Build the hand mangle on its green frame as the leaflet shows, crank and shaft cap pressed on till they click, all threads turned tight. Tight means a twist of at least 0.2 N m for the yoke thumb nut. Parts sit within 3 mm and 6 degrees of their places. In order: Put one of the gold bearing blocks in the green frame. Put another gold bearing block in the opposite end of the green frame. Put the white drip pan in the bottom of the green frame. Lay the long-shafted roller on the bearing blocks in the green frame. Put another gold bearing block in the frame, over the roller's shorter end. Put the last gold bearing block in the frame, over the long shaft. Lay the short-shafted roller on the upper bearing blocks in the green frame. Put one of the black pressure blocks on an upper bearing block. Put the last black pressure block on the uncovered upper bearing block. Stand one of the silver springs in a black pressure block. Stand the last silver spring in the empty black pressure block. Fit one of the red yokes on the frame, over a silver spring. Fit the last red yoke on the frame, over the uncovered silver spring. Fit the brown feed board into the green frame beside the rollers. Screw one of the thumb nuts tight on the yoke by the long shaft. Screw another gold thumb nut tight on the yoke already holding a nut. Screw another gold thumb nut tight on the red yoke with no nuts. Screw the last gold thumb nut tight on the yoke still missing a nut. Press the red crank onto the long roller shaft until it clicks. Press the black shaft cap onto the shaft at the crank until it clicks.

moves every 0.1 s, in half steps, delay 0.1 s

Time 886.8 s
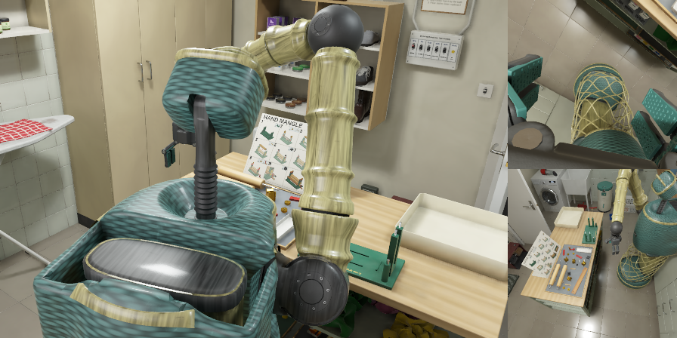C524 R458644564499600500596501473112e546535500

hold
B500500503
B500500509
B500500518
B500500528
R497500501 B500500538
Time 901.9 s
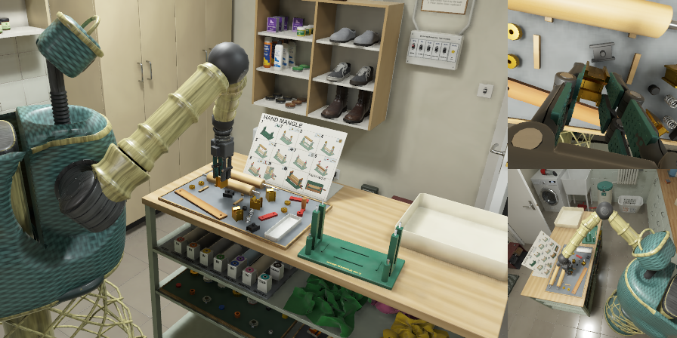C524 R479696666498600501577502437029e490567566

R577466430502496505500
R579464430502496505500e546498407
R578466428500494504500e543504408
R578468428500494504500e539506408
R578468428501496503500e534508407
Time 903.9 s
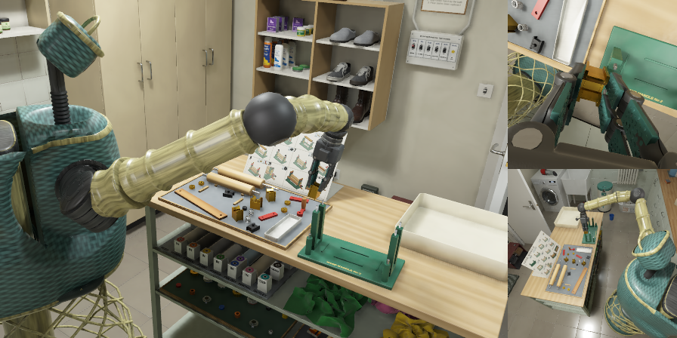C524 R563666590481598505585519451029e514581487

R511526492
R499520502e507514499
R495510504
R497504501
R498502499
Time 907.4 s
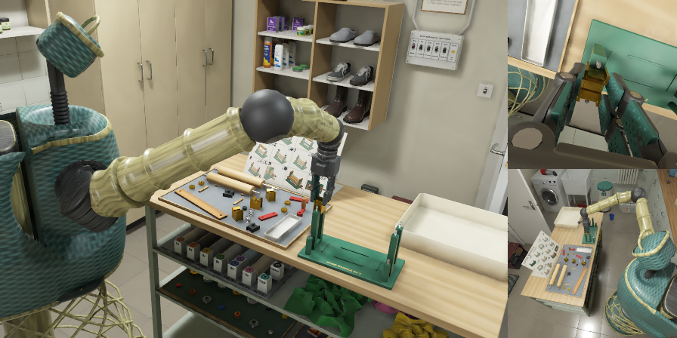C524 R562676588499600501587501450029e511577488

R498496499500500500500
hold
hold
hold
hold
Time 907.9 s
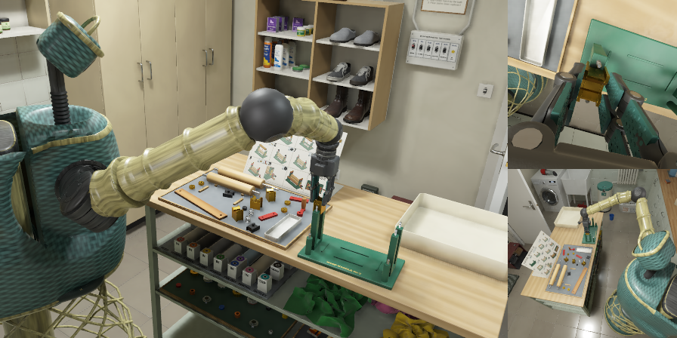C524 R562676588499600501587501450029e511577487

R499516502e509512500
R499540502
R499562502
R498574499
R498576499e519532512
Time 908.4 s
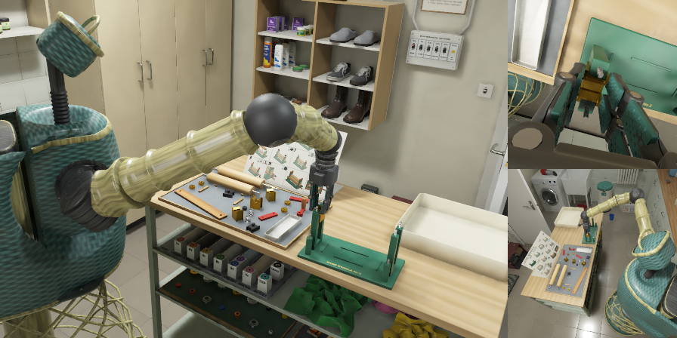C524 R562689588499600501587501450029e514581490

R499572502e520534513
R499556502
R498536499
R497516501
hold
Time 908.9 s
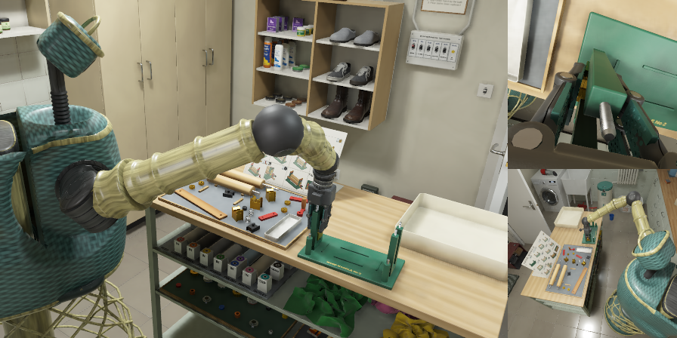C524 R562703588499600501587502450029e518587492

hold
R498498499500500500511
hold
hold
R499498502
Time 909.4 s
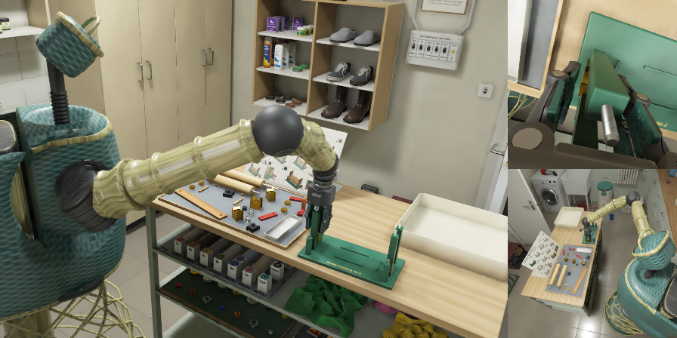C524 R562702588499600501587502450040e518587492

hold
hold
hold
R500474500
R500446500
R497418501e482472479
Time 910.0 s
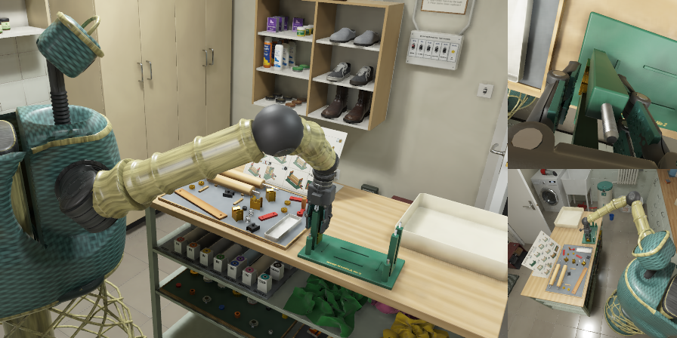C524 R563699588499600501587502450040e516584491

R496404503500500500503e478470477
R497400505500498500500e477466484
R494408515500496500500e479466496
R479442550500486500500e492478529
R462482582498476499500e503490560
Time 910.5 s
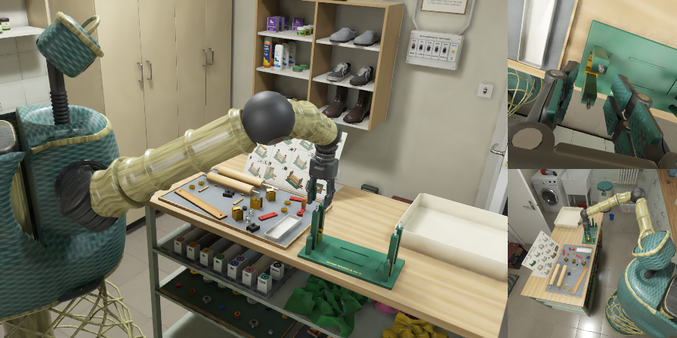C524 R561675591499600502588501453043e512576490

R457510597497474501500e510500577
R456518594500474500500e511504578
R456524590500472500500e511510575
R457532588500472500500e511516578
R458536593500472500500e510520580
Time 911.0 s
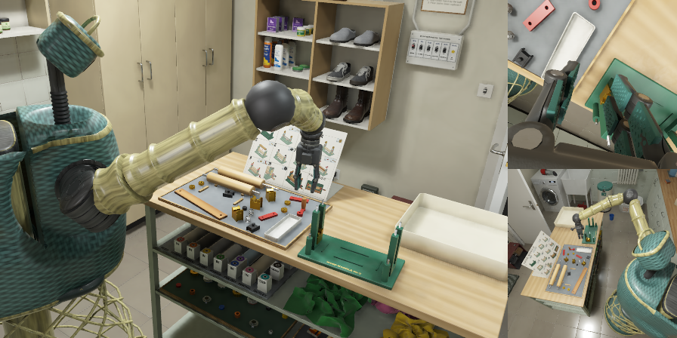C524 R550678615499600500597501476043e514578511

R457536595503472499500e509522579
R458536591503472499500e506524580
R456534590500472500500e503526581
R458534591500472500500e502530582
R457536592501472498500e498530582
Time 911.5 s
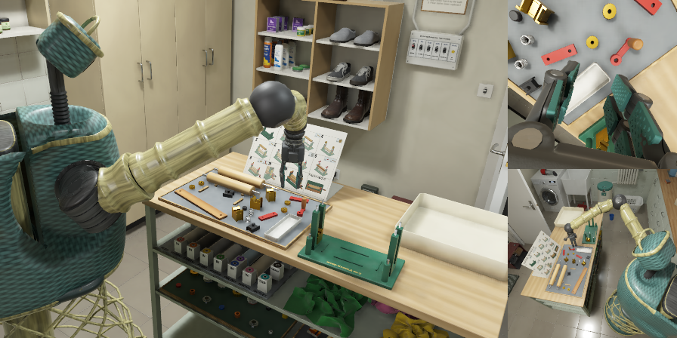C524 R538688640499600499600501503043e516585534

R458536591503472499500e496532581
R458534589503472499500e493534582
R460534585500474500500e491536579
R462534577500478500500e490536571
R474536554501486498500
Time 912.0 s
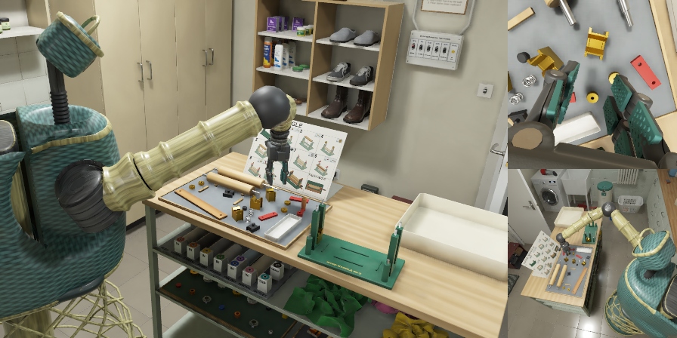C524 R528697664499600499596501528043e514594556

R485534528503494499500
R494522511
hold
hold
hold
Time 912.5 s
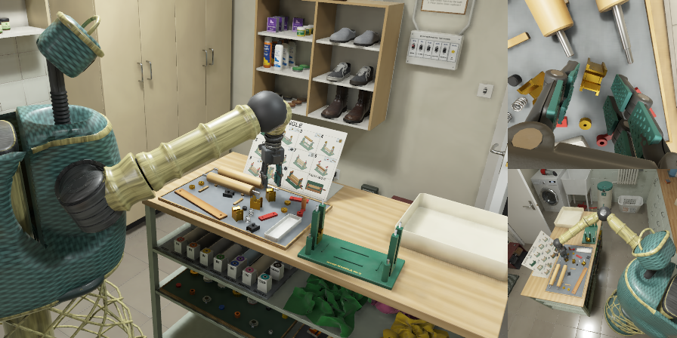C524 R525703670500600500595500532043e513597560

hold
hold
R501500498
R501500498
hold
hold
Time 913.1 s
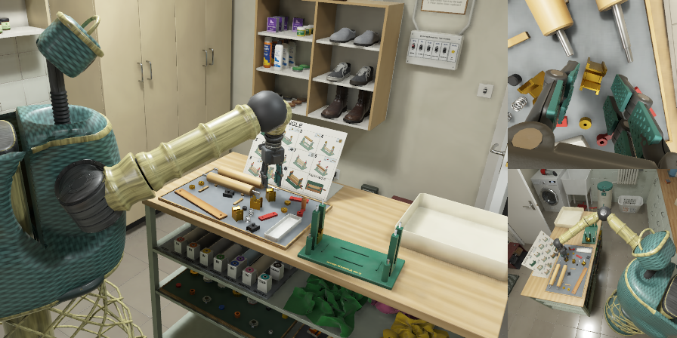C524 R525703670500600500595500532043e514597560

R500500500
R500502500
R500516500
R503532499
R503536499
R500530500
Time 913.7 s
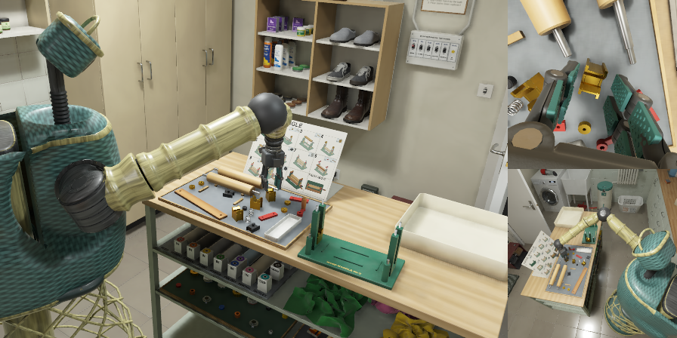C524 R525709670500600500595500532043e514600561

R498518499e504514505
Re503506499
hold
R500498500500500500476
hold
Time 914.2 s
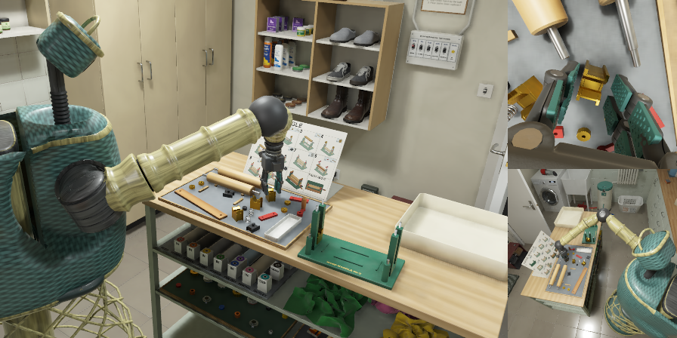C524 R525711670500600500595500532037e515601562

hold
hold
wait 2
R505472496
R511444488500502500500e499472477
R530432464500506500500e506468454
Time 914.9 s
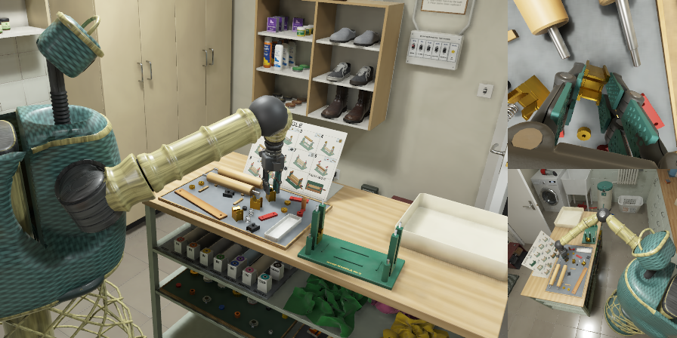C524 R526708669500600500595500532029e514598559

R549440440499508502500e515474436
R565452423498512504500e519480424
R567464418497516505500e519486424
R568468416498518504500e516488425
R569468419498518504500e515490427
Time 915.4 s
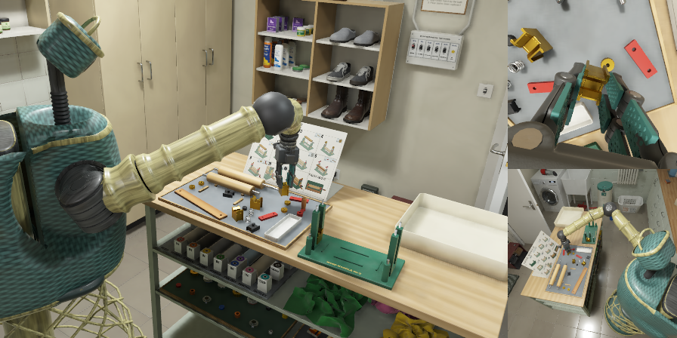C524 R541695651497600499598503521029e519593540

R570468417498518504500
R570468417500518504500
R570468417500518504500e509498430
R568468416498518504500e508502437
R569468419497518505500e505500442
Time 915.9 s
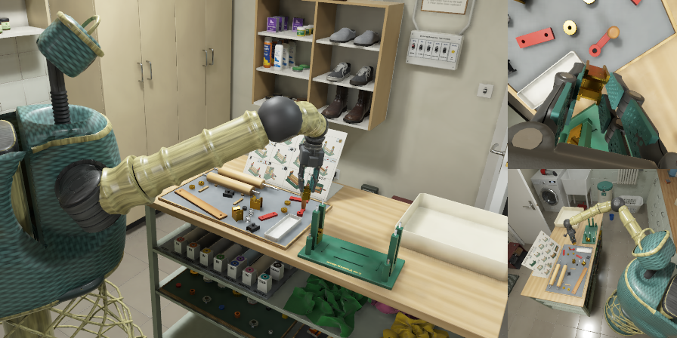C524 R560687629493600500600507504029e521592521

R568468420497518505500e503500447
R569468419498518504500e503502447
R567468418498518504500e502502449
R567468418498518504500e502502454
R569468419498518504500e501504460
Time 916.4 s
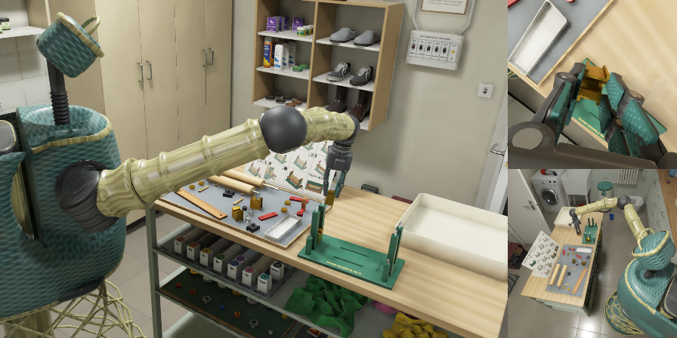C524 R579679606488599500598512487029e522593507

R569470419498518504500e501506464
R566468420498518504500e500506469
R566468420498518504500e503510472
R568468420498518504500e502512479
R570468417498518504500e504512484
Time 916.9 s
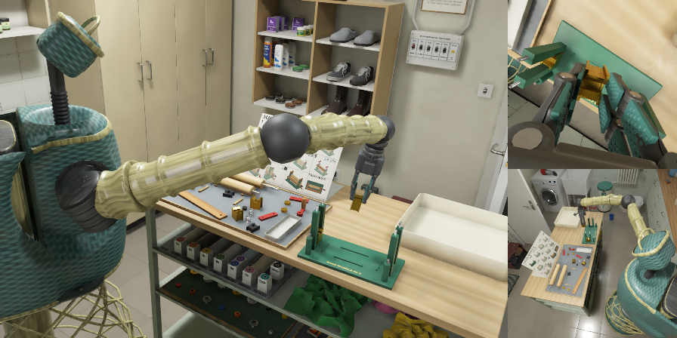C524 R598671584484599502594515470029e523595498

R567468418498518504500e506514489
R566470420498518504500e506516497
R566478421498516504500e509522505
R562492428499514502500e512528506
R551510441499512502500
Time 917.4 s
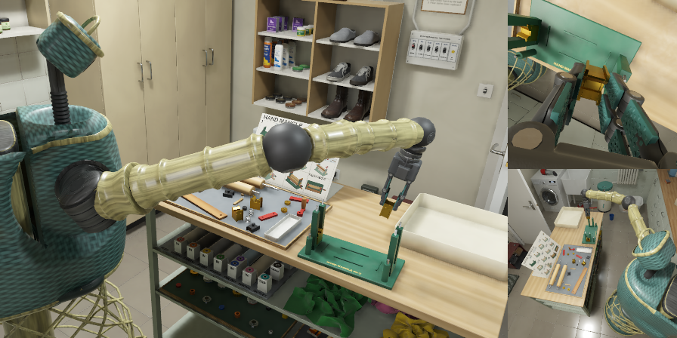C524 R617665561481598504588519456029e525601497

R528522467499508502500
R506526492
R496520503
R496510503
R499504502
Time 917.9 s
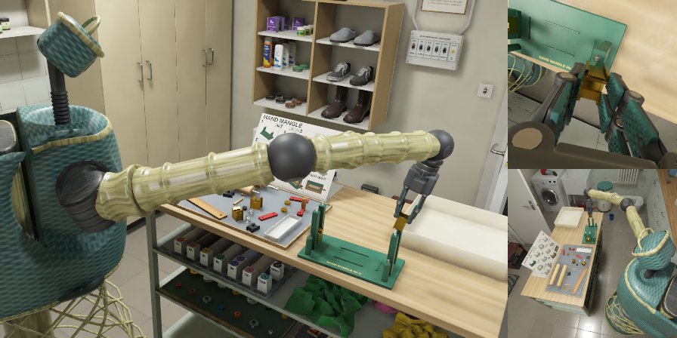C524 R622671555480598504585520451029e526605498

R499502502
hold
R497496501
hold
hold
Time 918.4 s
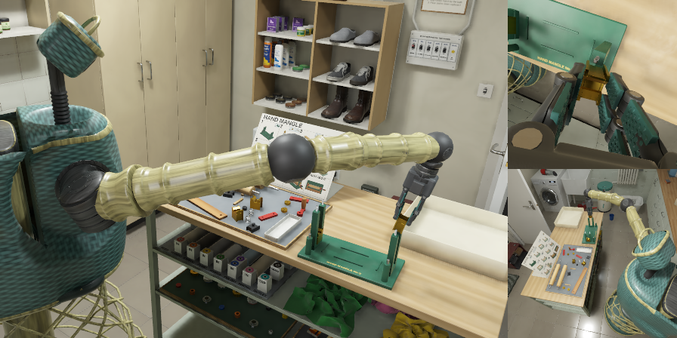C524 R622672555480598504585520451029e527605498

hold
hold
R495494502
hold
hold
R497496501
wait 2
R498500499
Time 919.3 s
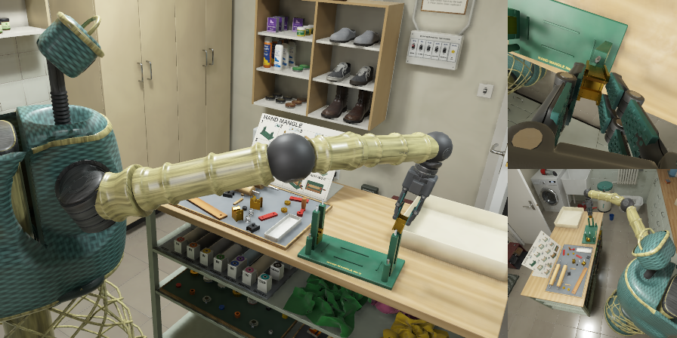C524 R622672555480598504585520451029e526605497

R499506497498502499500
R501508498
R500504500
R498500504
R497500505
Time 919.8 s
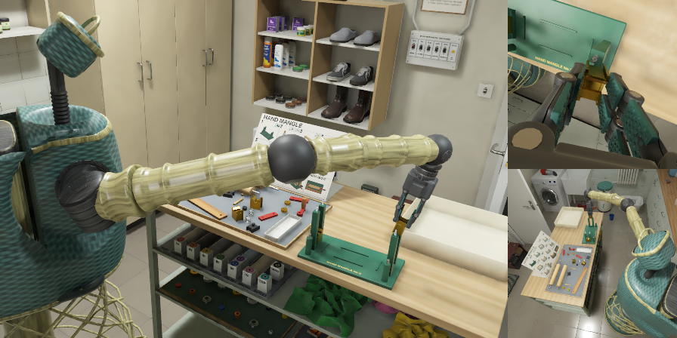C524 R622674555480598504585519451029e527606498

R499500506
R500500509
R498500508
R493498505
hold
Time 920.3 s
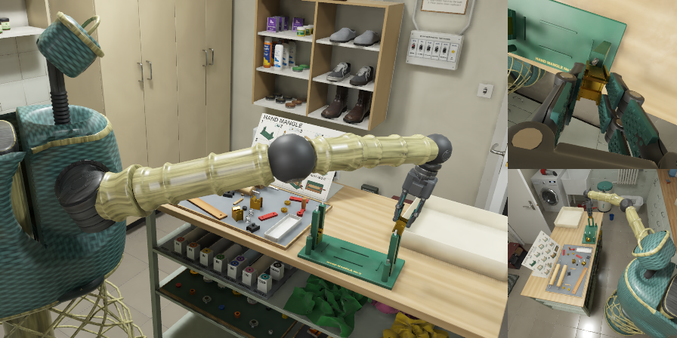C524 R622674555480598503585519450029e527606498

R494498503
R491498504501500498500
R489498503501500494500
R489498503499500488500
R487500503498500483500
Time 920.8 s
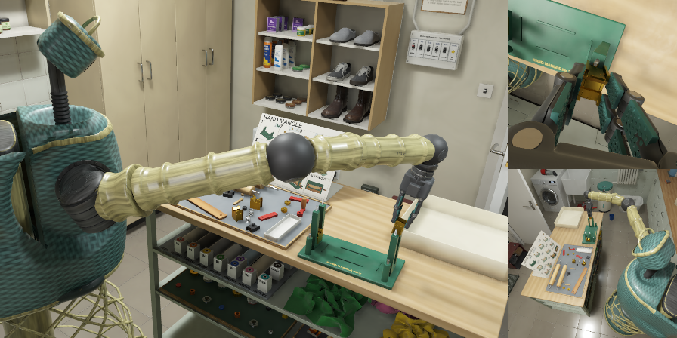C524 R621675556485599503586514450029e525602494

R487502503497500480500
R490502502498500481500
R493500501498500490500
R496496498
Re501506494
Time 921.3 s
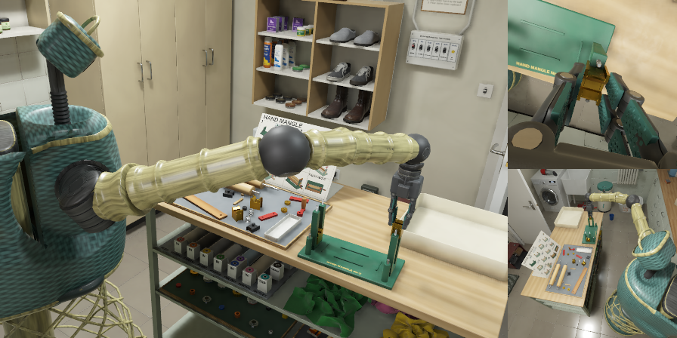C524 R619676556499600500587501450029e522597488

R498496499
hold
R498500499
R498516499
R498538499
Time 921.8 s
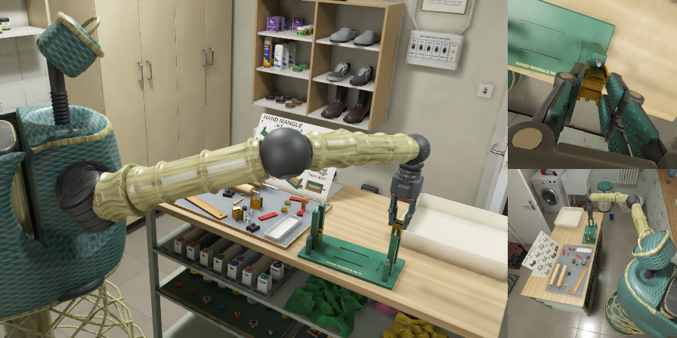C524 R619677556499600500587501450029e522599487

R498560499
R497574501
R497578501
R497572501e512532504
R497556501e511530501
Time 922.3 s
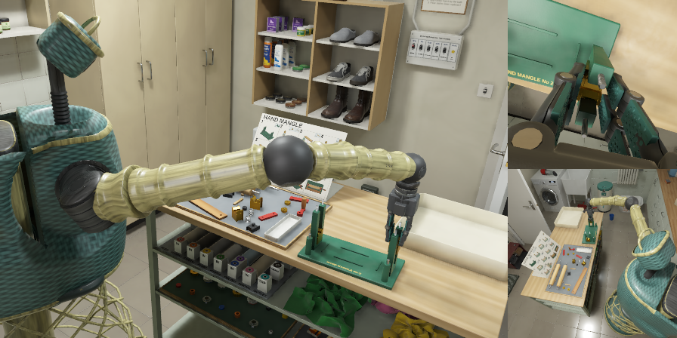C524 R619695556499600500587501450029e525606488

R497536501
R497516501
hold
hold
hold
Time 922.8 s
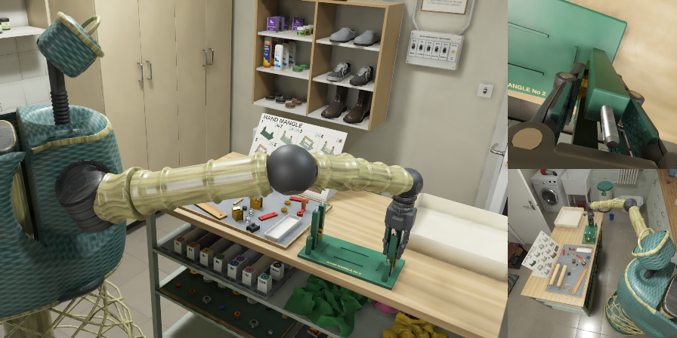C524 R619703556499600500587501450029e526608489

R497498501500500500511
hold
hold
R499498502
hold
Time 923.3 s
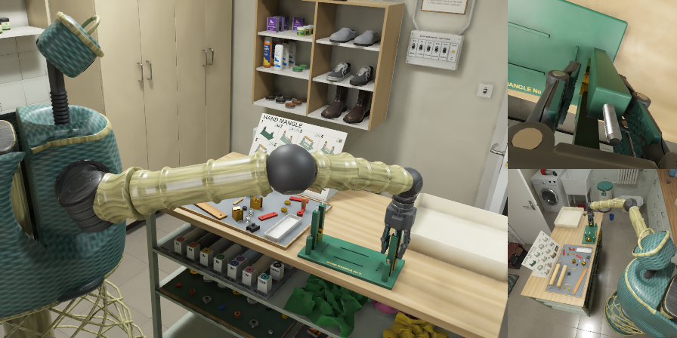C524 R619702556499600500587501450040e526608489

hold
hold
R500472500
R500442500
R497410501
R494396503498500499530e484460492
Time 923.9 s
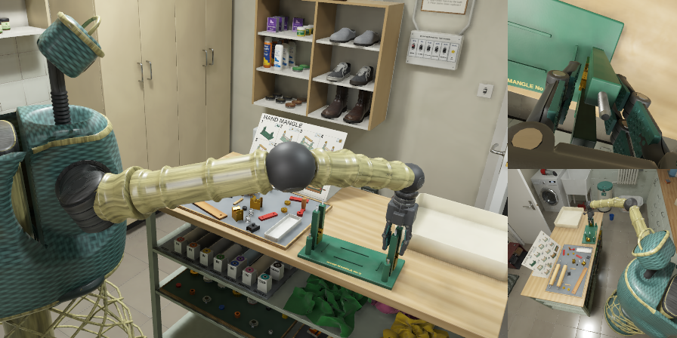C524 R619695556499600500587501450040e524603488

R488398510
R475418518
R447452538500502500500
R420482555e480464487
R406496564e483470489
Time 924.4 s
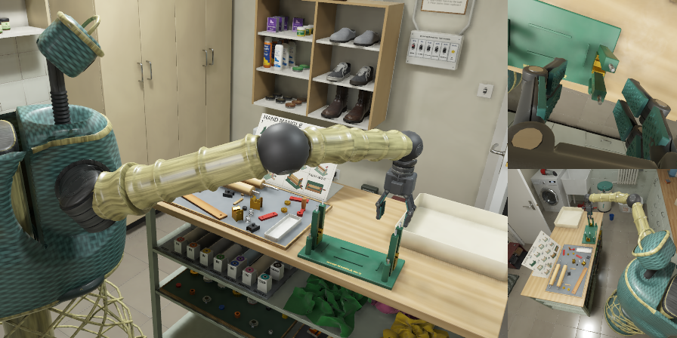C524 R611674562500600500586500450070e519592486

R405498566500502500500e484470496
R408500565e485468503
R405500566502502501500e486470509
R405498566e488472514
R405498566501502503500e488474519
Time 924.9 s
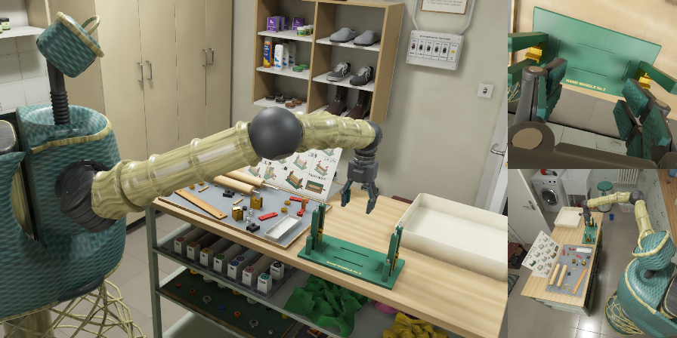C524 R585674579501600500586499448070e515584487

R408500565e490474524
R408500565500502500500e490472528
R405500566e489472530
R408502565502502501500e489474535
R414516561e493482539
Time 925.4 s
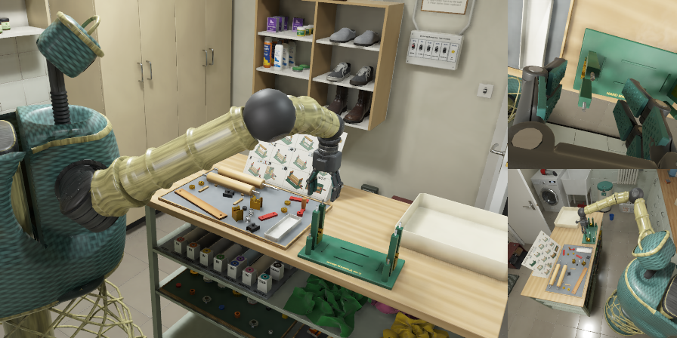C524 R560674596501600500585499447070e512576495

R420538555e499492545
R433566546e507506547
R444584539500502500500e514516550
R451588533
R455584531
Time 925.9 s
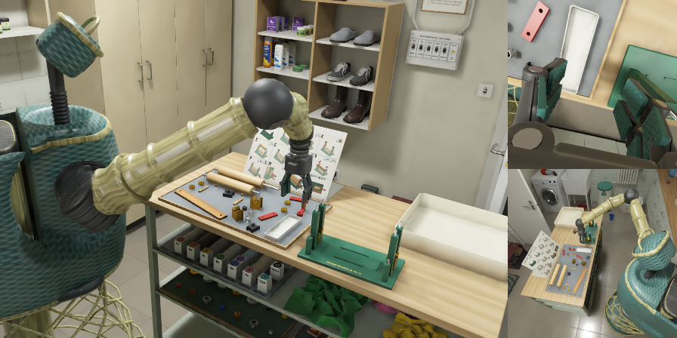C524 R541690609501600499584499445070e514577508

R468570522502500501500
R483554511e513524523
R494528503
hold
hold
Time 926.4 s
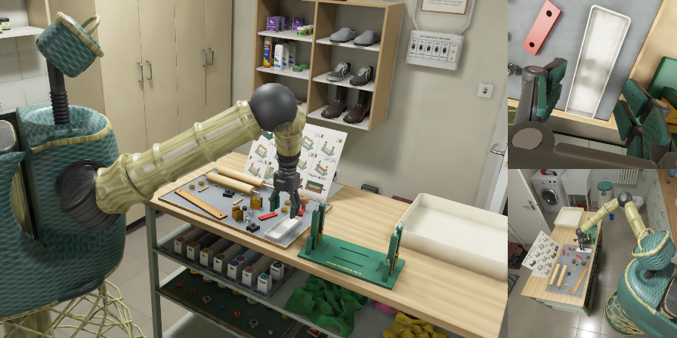C524 R536704613500600500584500445070e516581514

hold
hold
hold
R502500501
R502500501
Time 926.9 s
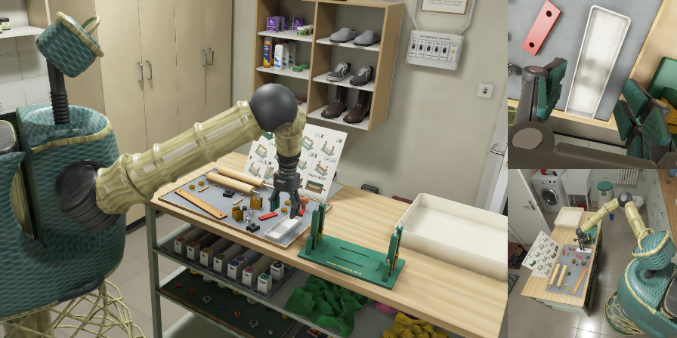C524 R536704613500600500584500445070e516581514

hold
hold
R500520500
R500540500
R499554502
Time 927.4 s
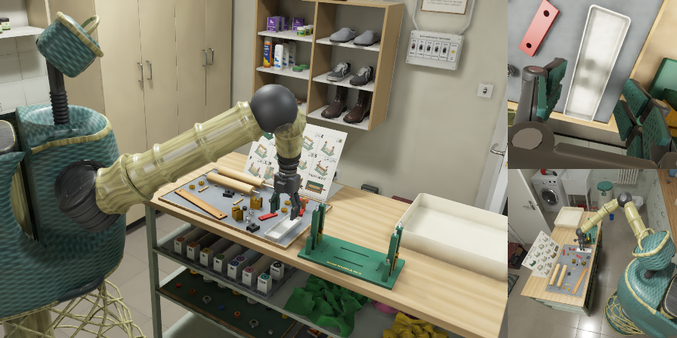C524 R536708613500600500584500445070e517582516

R498554499e514528516
R498546499
R498536499
R499518502
R499504502
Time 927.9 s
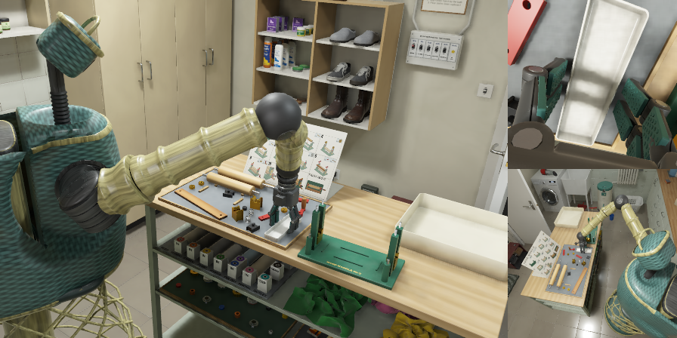C524 R536719613500600500584500445070e519587520

hold
R500500500500500500481
R500500500
hold
hold
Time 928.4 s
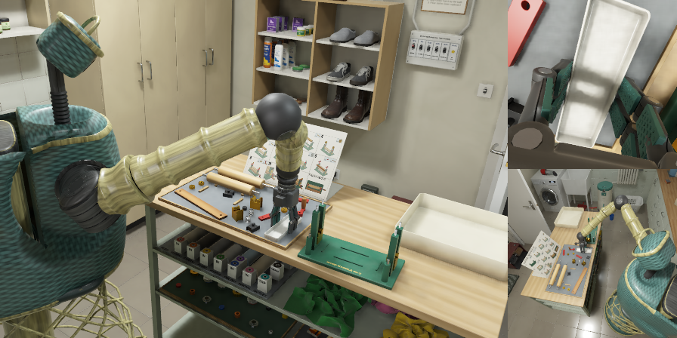C524 R536719613500600500584500445056e519587520

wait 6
R497498501
hold
hold
hold
R503472499
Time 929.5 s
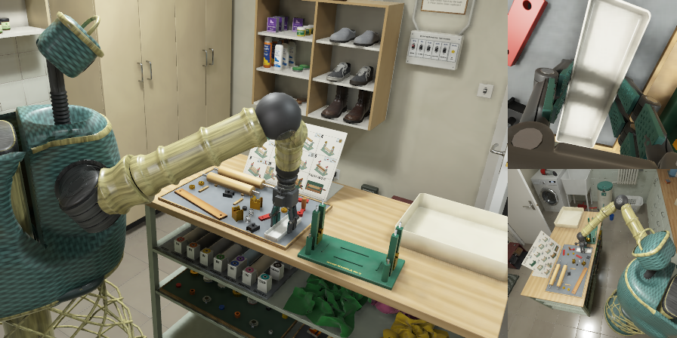C524 R536719613500600500584500445056e519587520

R504442497e490476472
R511416492500508500500e484466462
R520404483500516500500e479460458
R530400477500524500500e476458456
R536402474499530502500e475458458
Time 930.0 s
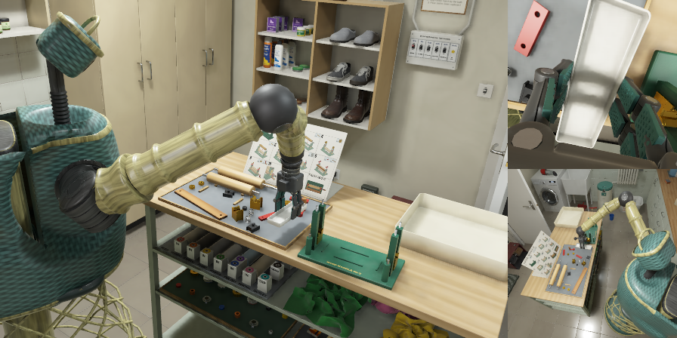C524 R540698610500600501577500437056e514578510

R539404473499534502500e475462462
R539406473498534499500e474464464
R541416469498534499500
R543430468500532500500
R546460468500534500500
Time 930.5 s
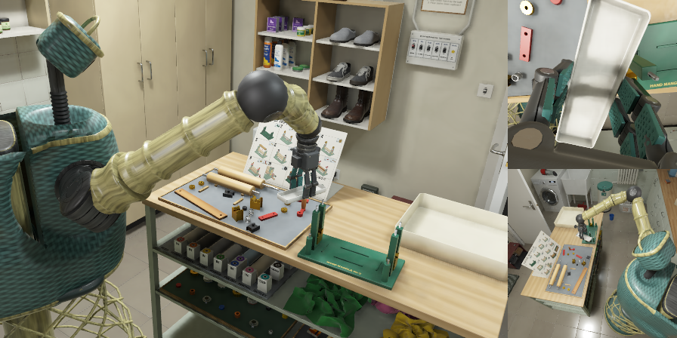C524 R551674602500600501554501416056e508569500

R547488466498536499500
R544500467498536499500e499500488
R542500467500536500500
R544498467501536498500
R547498466499534497500
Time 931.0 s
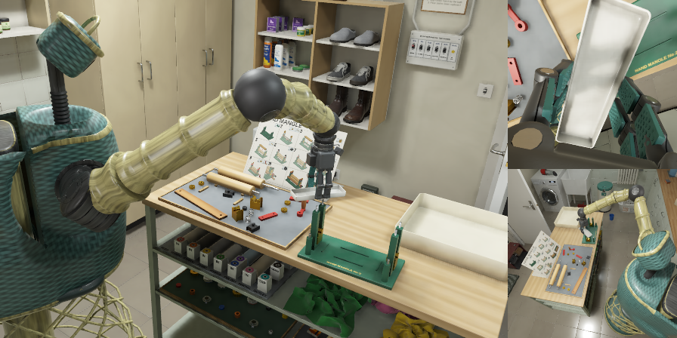C524 R564673593500600501522501403056e507568497

R544500467498534499500
R544500467500534500500e504506493
R544498467500534500500e504506493
R543498466500536500500e502504496
R542498470499536497500e501502498
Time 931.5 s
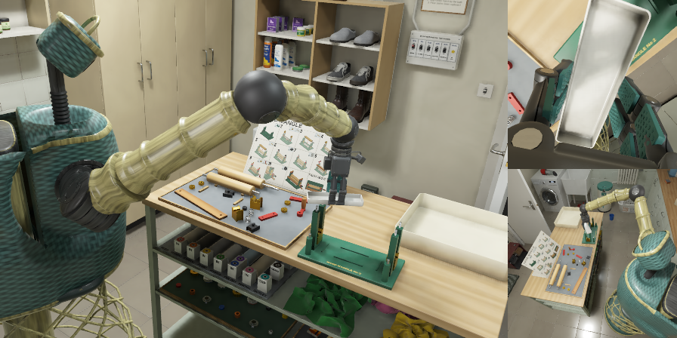C524 R576673583499600500490500401056e507569496

R543500468499534497500
R544500467498534499500
R542504467500536500500
R536526474500530500500
R529552479501522498500
